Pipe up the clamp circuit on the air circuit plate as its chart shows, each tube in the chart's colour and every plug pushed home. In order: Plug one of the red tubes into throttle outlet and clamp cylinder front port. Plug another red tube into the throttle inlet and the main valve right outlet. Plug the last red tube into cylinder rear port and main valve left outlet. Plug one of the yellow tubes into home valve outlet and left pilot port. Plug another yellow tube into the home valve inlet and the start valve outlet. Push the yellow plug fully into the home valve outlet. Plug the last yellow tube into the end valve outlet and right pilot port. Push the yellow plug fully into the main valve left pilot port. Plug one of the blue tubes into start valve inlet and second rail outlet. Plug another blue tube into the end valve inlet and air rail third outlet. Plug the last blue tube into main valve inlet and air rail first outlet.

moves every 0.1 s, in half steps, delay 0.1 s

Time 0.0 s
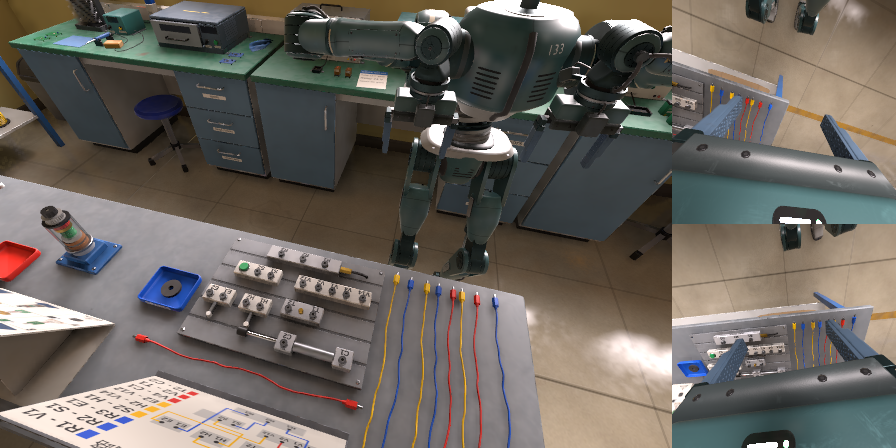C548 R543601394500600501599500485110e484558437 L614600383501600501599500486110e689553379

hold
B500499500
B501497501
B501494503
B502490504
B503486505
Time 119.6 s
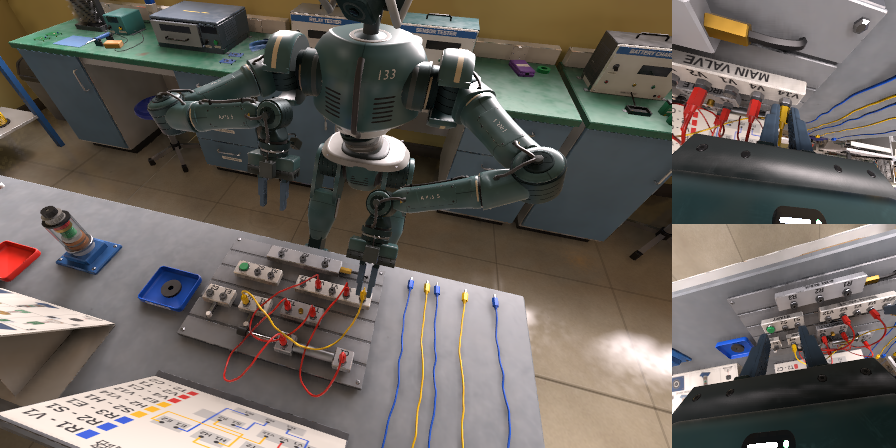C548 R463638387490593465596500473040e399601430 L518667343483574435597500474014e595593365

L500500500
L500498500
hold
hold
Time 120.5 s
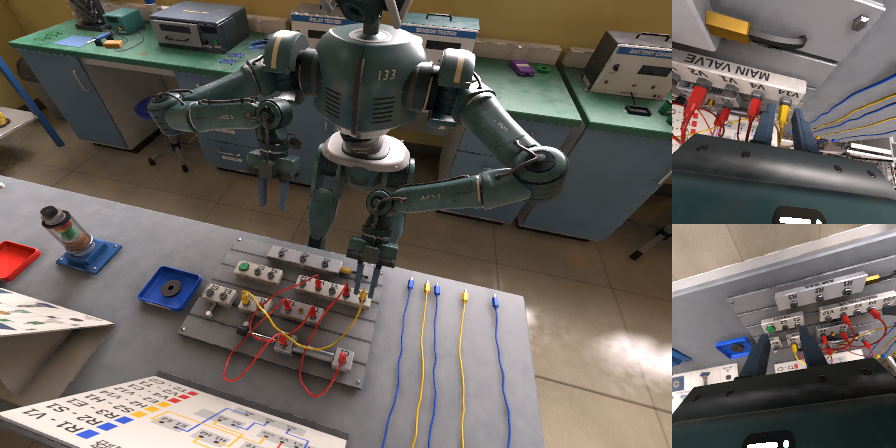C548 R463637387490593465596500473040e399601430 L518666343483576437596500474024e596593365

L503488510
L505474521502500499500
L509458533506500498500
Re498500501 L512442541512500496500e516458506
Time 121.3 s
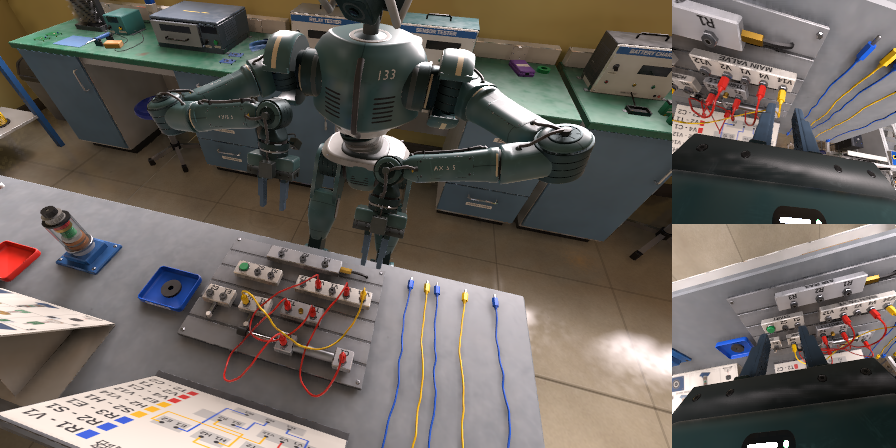C548 R463638387490593465596500473040e399600430 L523650354487585450596500474029e602581367

L553478506536502489500
L553484502536502489500
L553490499536502489500
L556498500536502489500
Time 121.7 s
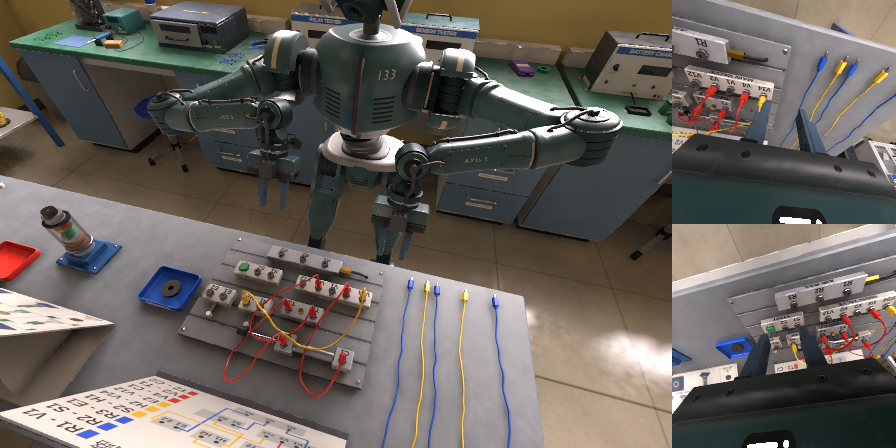C548 R463638387490593465596500473040e399600430 L535644355494596474596499472037e612577373

L557508497535502490500
L555518495535502487500
L555522495535502487500
L554522493535502487500e499508498
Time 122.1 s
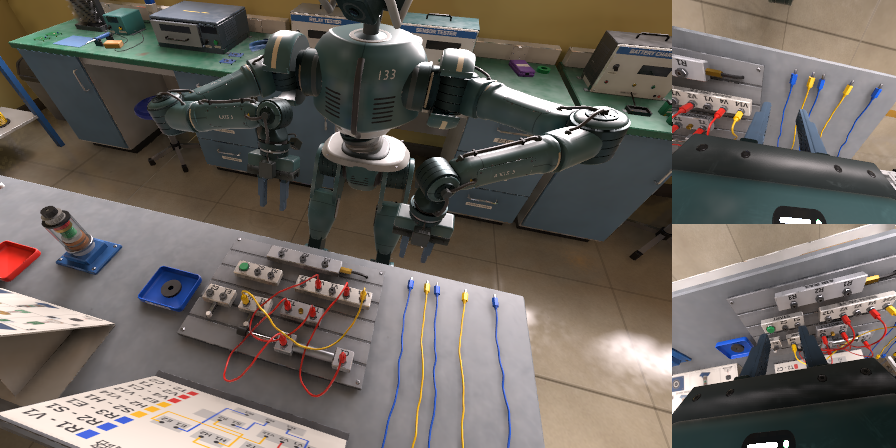C548 R463638387490593465596500473040e399600430 L547646355502600502595499470037e618578376

L555522495535502487500e494510495
L554522493535502487500e494510495
L557522494536502489500
L556520492535502490500
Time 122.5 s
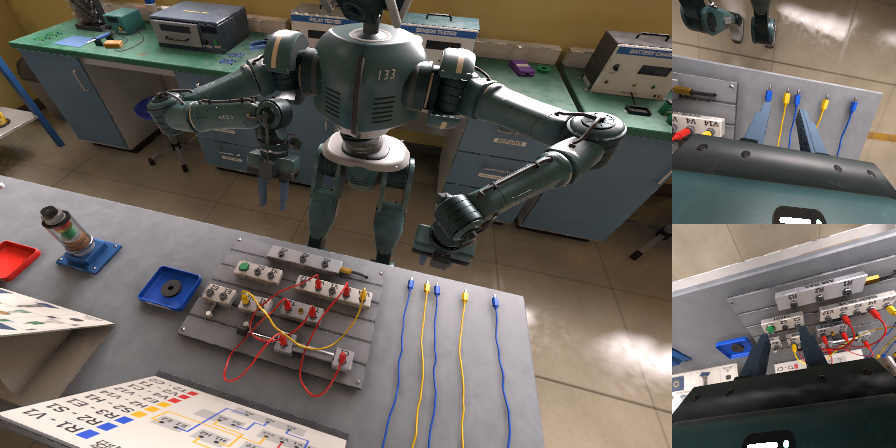C548 R463638387490593465596500473040e399600430 L559650354511595529595498468037e617581375

L554520493535502487500
L554520493535502487500
L553520492534502489500
L553522492534502489500
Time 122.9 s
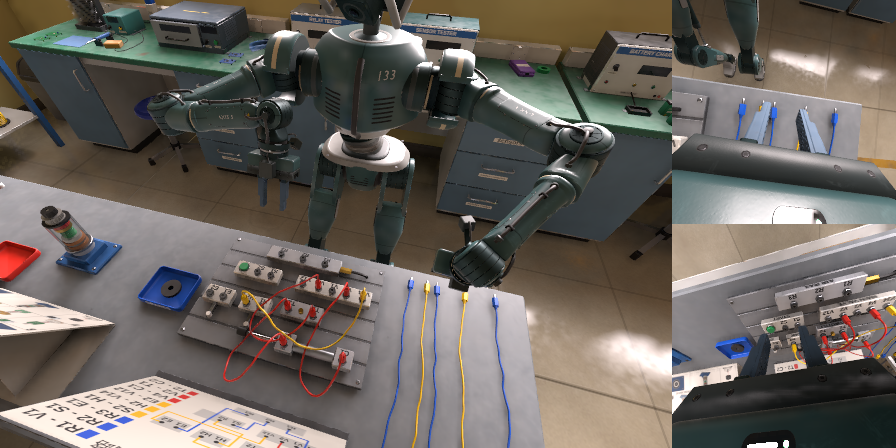C548 R463638387490593465596500473040e399601430 L572655352519582553594499467037e614586372

L549526493531502488500
L537534493523502491500
L522546497514502495500
L509546499
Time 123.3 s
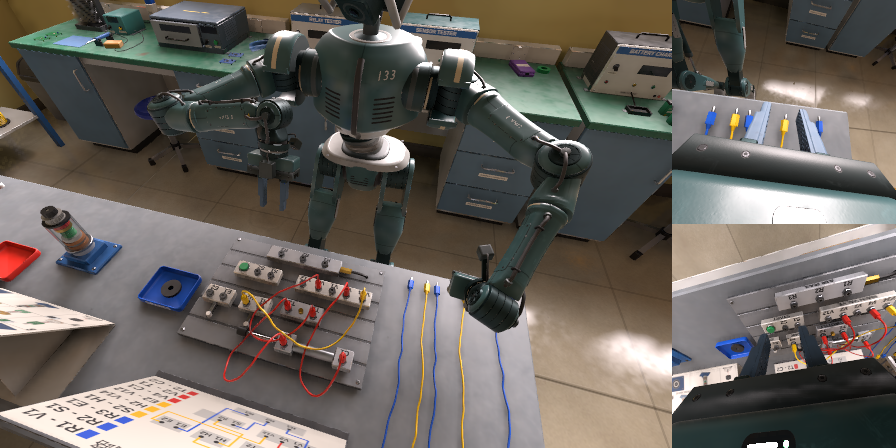C548 R463638387490593465596500473040e399601430 L582661350526566571594500466037e607593369

L502536499
L500522500e489504495
Le496498498
hold
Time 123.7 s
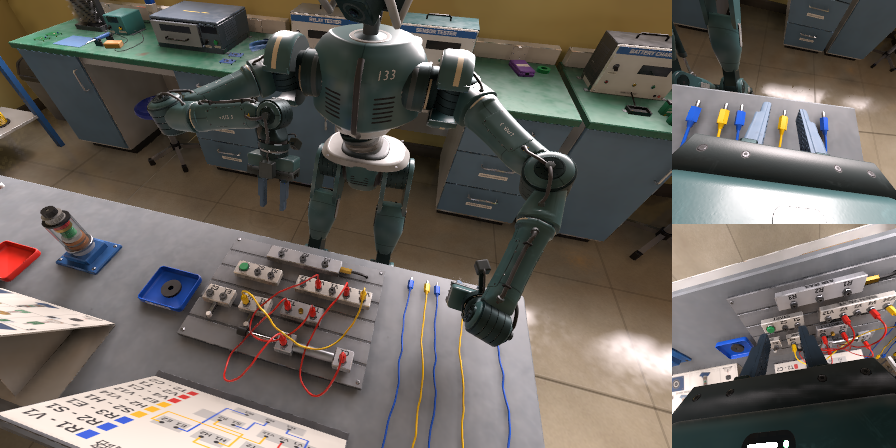C548 R463638387490593465596500473040e399600430 L583669350527564572594500465037e603597368

hold
hold
L502506499500500500487
L503512498
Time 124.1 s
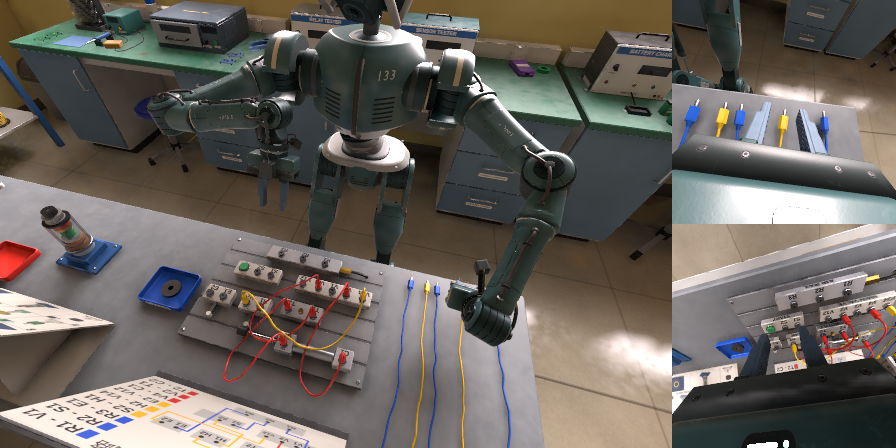C548 R463638387490593465596500473040e399601430 L583669350527564572594500465037e603597368

L503520498500498500500
L505528497
L505528497
L502524499
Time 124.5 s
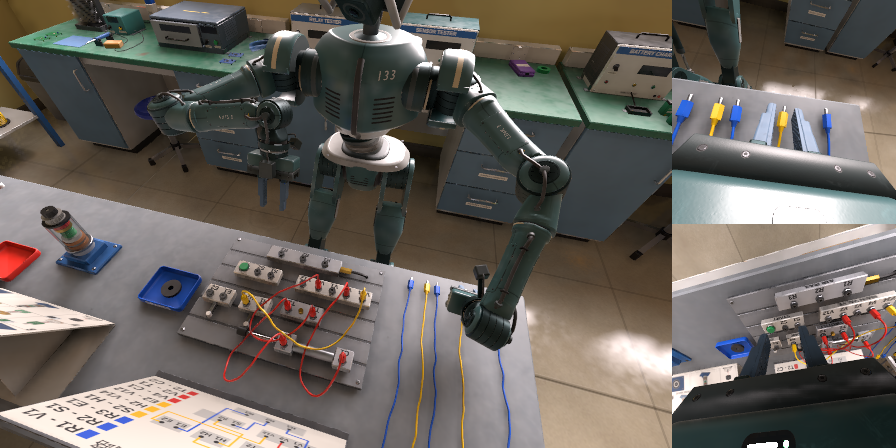C548 R463638387490593465596500473040e399601430 L584673350526564572594500466024e602600368

L500518500
L502510499
hold
hold
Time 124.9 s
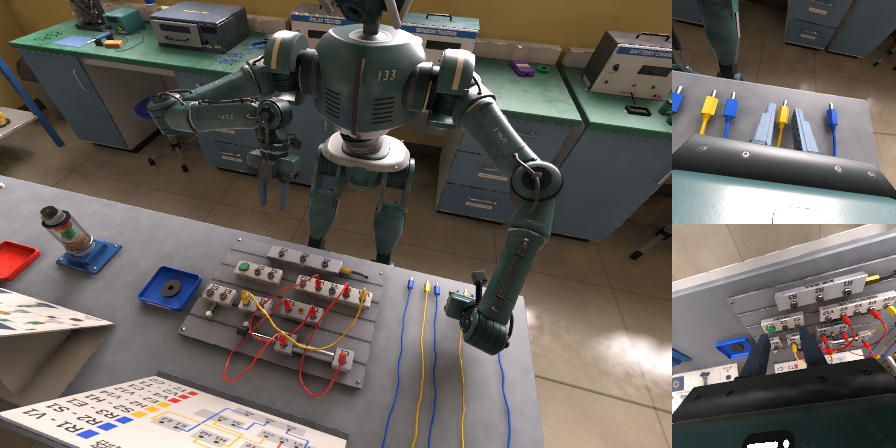C548 R463638387490593465596500473040e399601430 L585677350526564572594500466024e600602368

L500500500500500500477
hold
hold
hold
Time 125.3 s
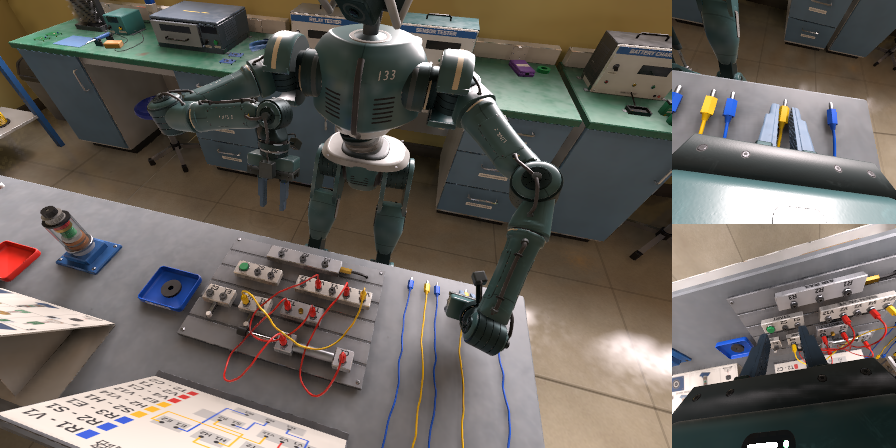C548 R463638387490593465596500473040e399601430 L585677350526564572594500466015e600602368

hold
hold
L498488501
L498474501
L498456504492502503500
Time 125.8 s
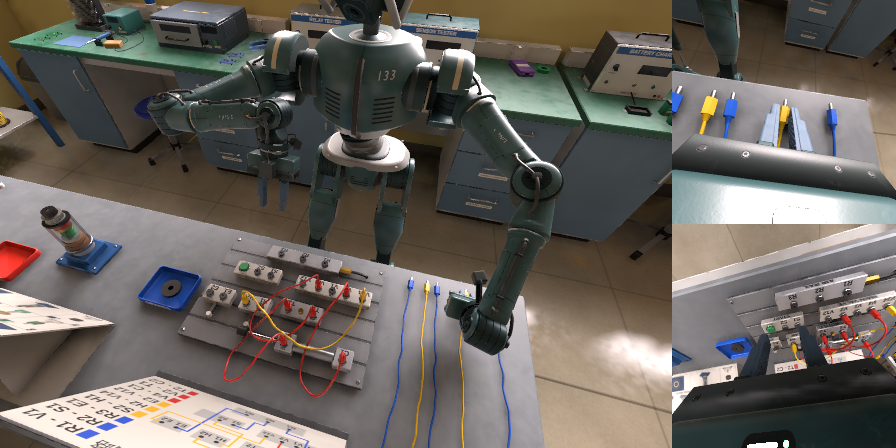C548 R463638387490593465596500473040e399601430 L584676350526564572594500466014e601602368

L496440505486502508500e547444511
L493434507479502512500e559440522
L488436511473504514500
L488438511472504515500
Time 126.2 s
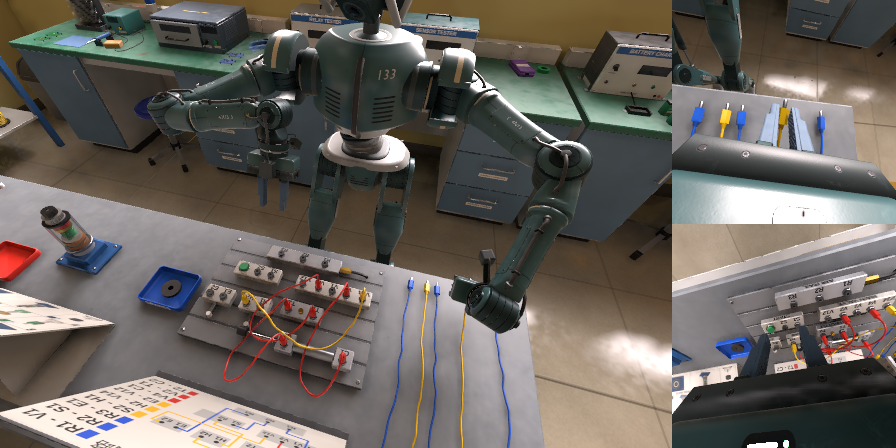C548 R463638387490593465596500473040e399600430 L583664351523573564593501464014e611591371

L488436511470504516500
L488436511468504518500
L488436511468504518500
L488436511470504516500
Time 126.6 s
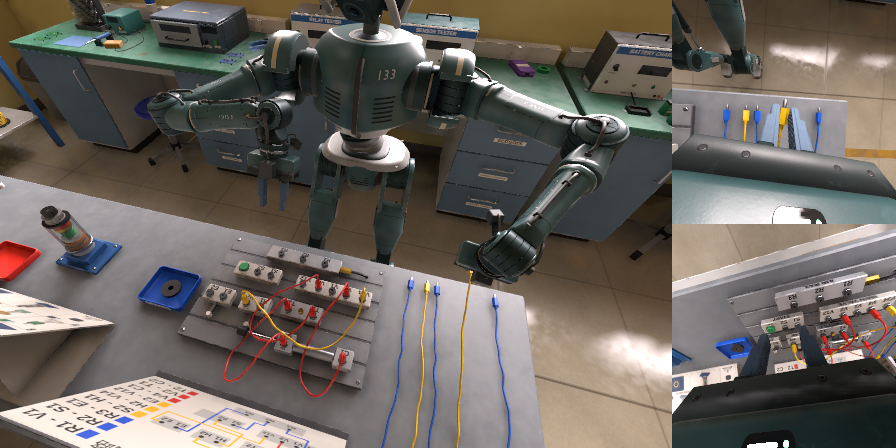C548 R463638387490593465596500473040e399600430 L581650353515589544592504460013e625583381

L488436511469506515500
L487434509469506515500e536480543
L485434510470504516500
L485434510470504516500
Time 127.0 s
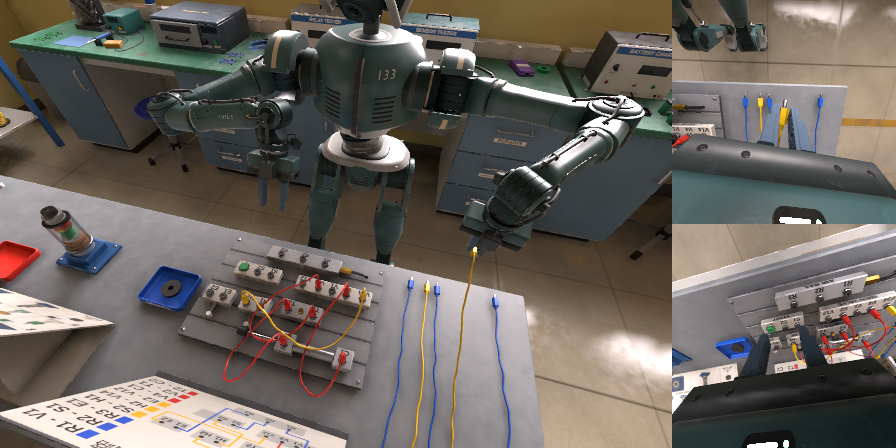C548 R463638387490593465596500473040e399600430 L578635355505598520589505455013e635579391

R502500499500498500516 L488434511470504516500
R517500496497496500500 L487432509468506518500
R537500493497492500500 L487432509468506518500
R566500485494486499500 L487432509470504516500
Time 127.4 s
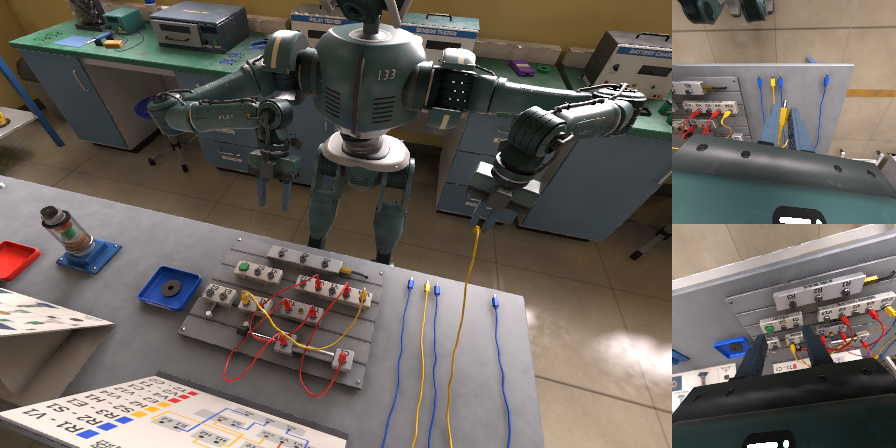C548 R465638386491593464597500475054e400601429 L575620357492600496587505451013e642579401

R589500481492480499500 L487430509470504516500
R603500479490478500500 L489428505470504516500
R606500476489478498500 L492426503467506516500
R609500477489476498500e578500437 L493424500469506515500
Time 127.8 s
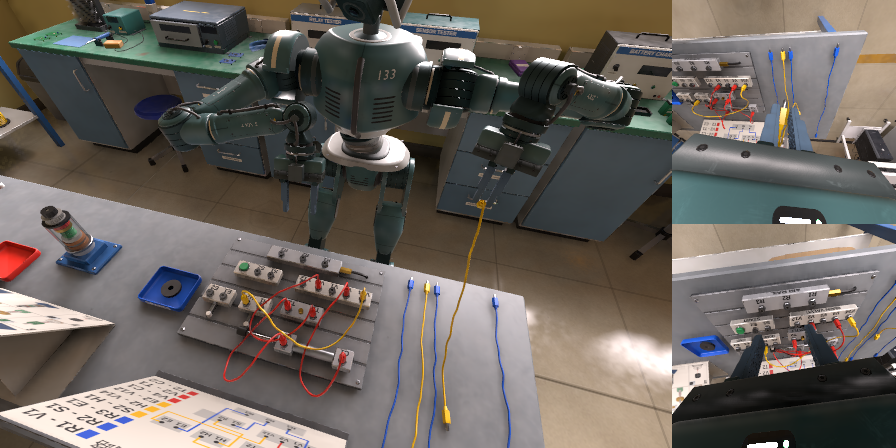C548 R483638383497591459599498488056e412603415 L572604359479594473585504447013e645580408

R608498480489476498500 L495426496473504514500
R609498477489476498500 L497436495479502512500
R609500477490476497500 L498446497484502509500
R608500480490476497500 L499452498489502505500
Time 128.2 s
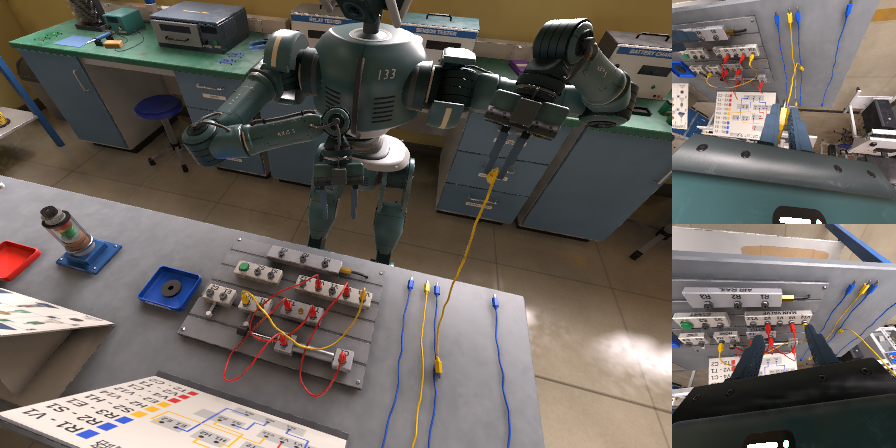C548 R507638377506587451600497506056e431603402 L571588358468584455583501444013e647580411

R608500480489476498500e580492471 L499456498493502505500
R607500478489476498500 L499456498493502505500
R604504478489476498500 L499456498492502503500
R593522476489476498500 L500452500494500502500
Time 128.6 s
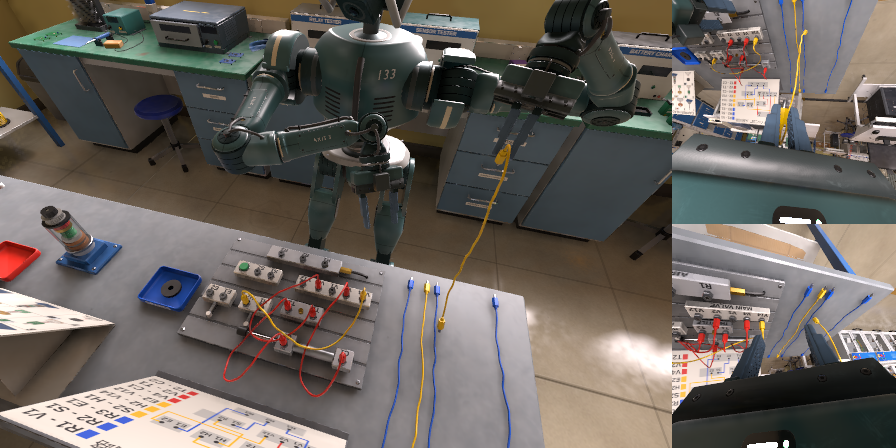C548 R531638372516583447597497525056e449602395 L570578358464579450582501443012e646578410

R582540474489476498500 L500446500497500502500e490472490
R568558471490476497500 L500440500
R554570472492478499500 L500440500498500501500
R535558477493484497500e516524506 L499456498
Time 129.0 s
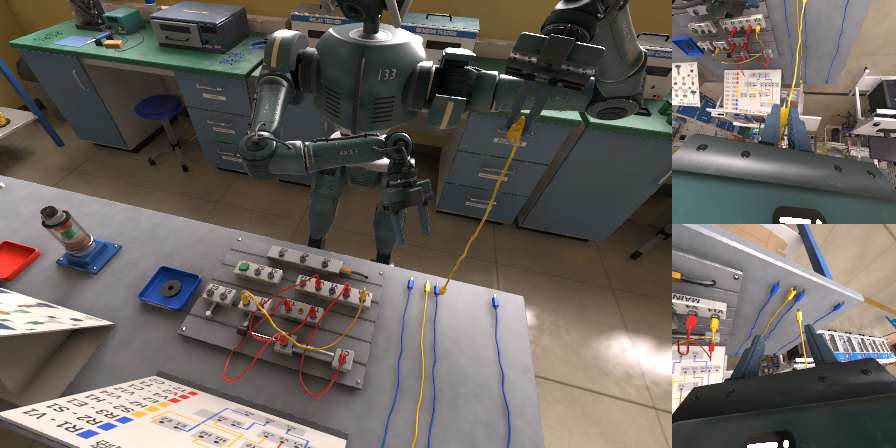C548 R550646367526579444591499542056e461606395 L570565358463577448582500442012e644573407

R522538487496490498500e510512503 L500472500
R510520493 L498486501
hold
L500500500
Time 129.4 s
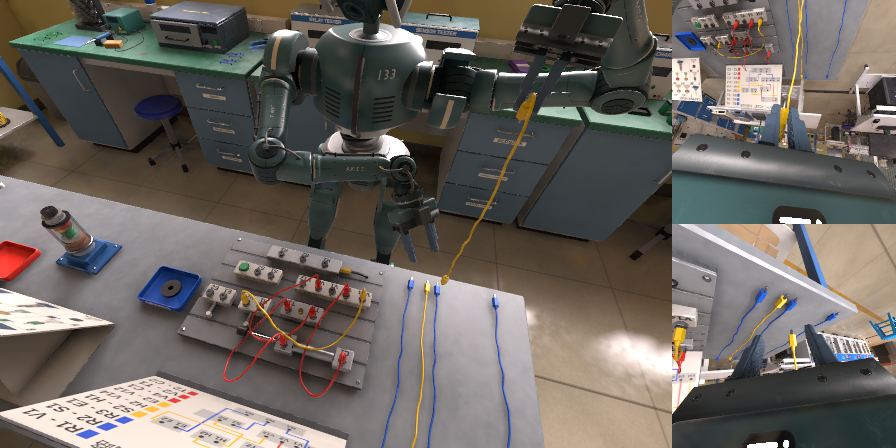C548 R556655364531577444587500549056e464610395 L570558358463577447582500443012e642569405

hold
hold
hold
hold
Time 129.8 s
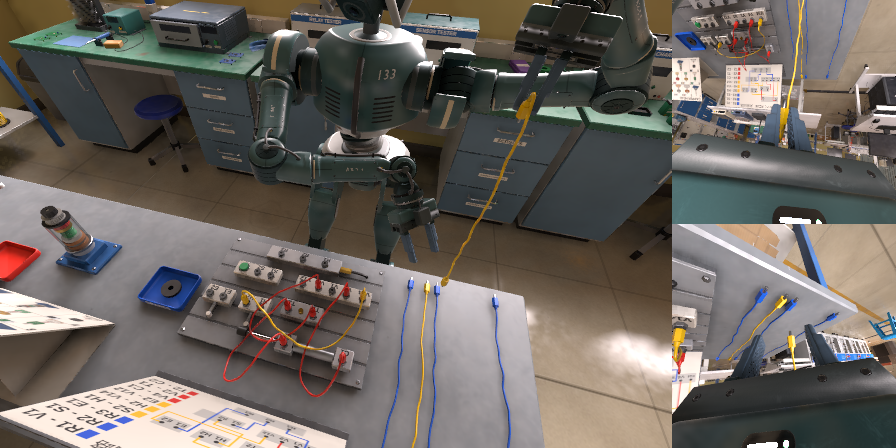C548 R556655364532577444587500549056e464610395 L570558358463577447582500443012e642569405

hold
hold
hold
hold
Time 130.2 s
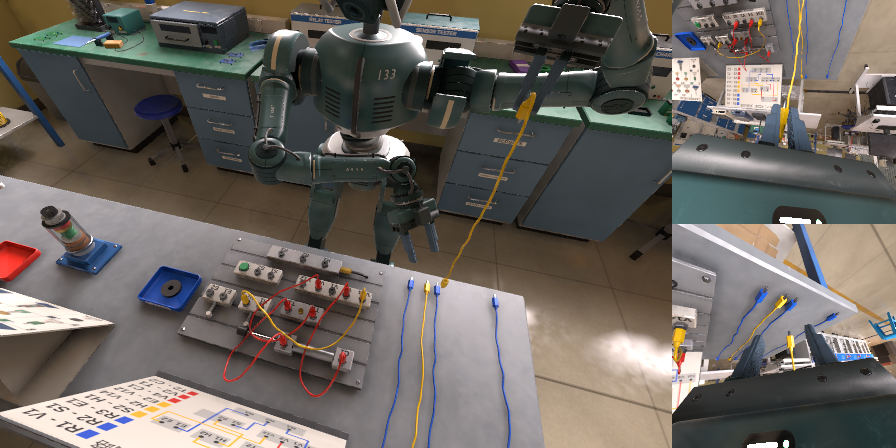C548 R556655364532577444587500549056e464610395 L570558358463577447582500443012e642569405

hold
hold
hold
hold
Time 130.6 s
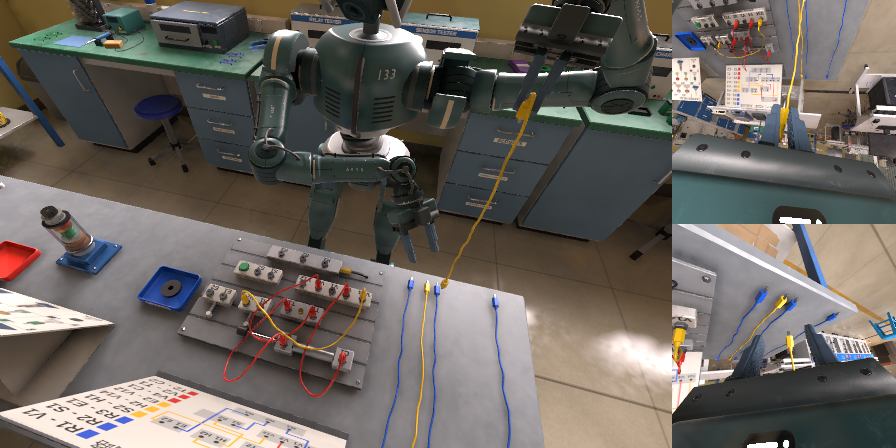C548 R556655364532577444587500549056e464610395 L570558358463577447582500443012e642569405

hold
hold
R506504488500498500478
R514508475502498499500
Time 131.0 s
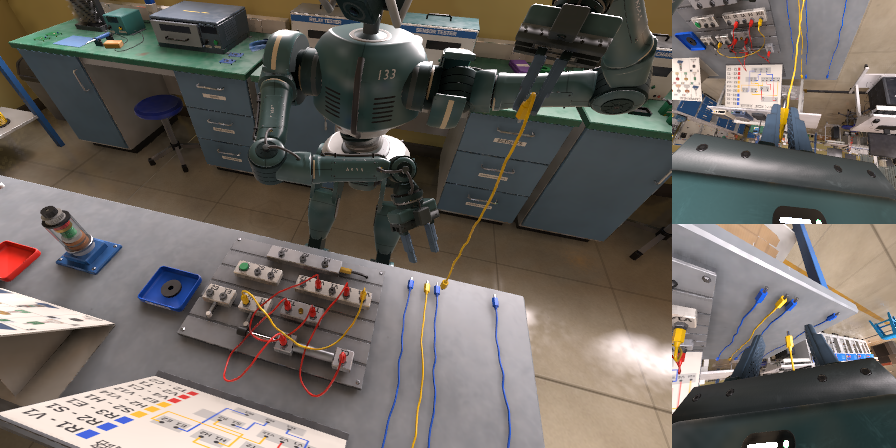C548 R556655363532577444587500549056e464610395 L570558358463577447582500443012e642569405

R523516459503500498500
R531520446505500497484
R534516444505500497500
R530510449
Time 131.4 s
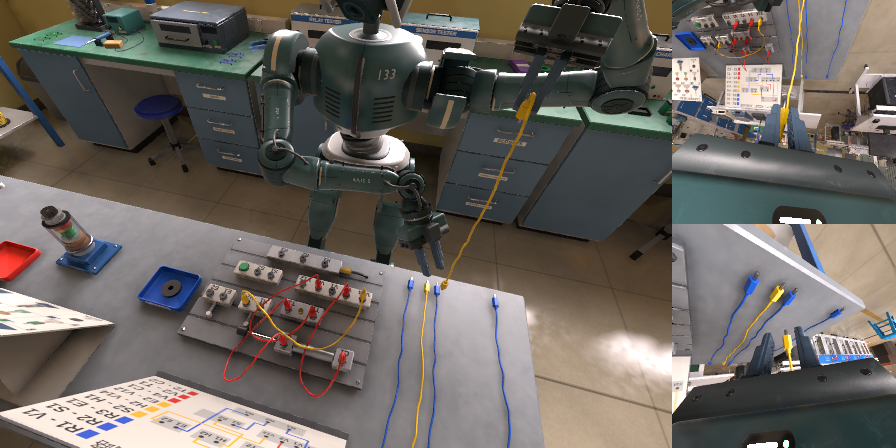C548 R562659353533578447587497550030e469611396 L570558358463577447582500443012e642569405

R522504465
R512500479
hold
R500500497
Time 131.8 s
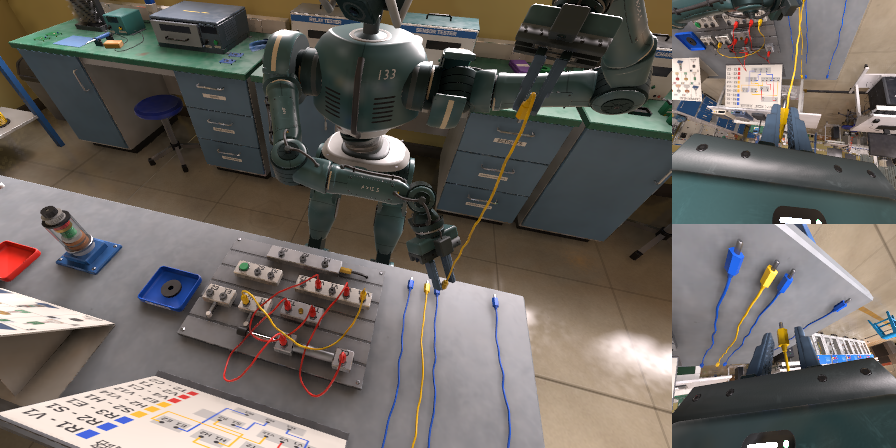C548 R566660346534578447587496550030e476611397 L570558358463577447582500443012e642569405

R500500500500500500470
R500500500
hold
hold
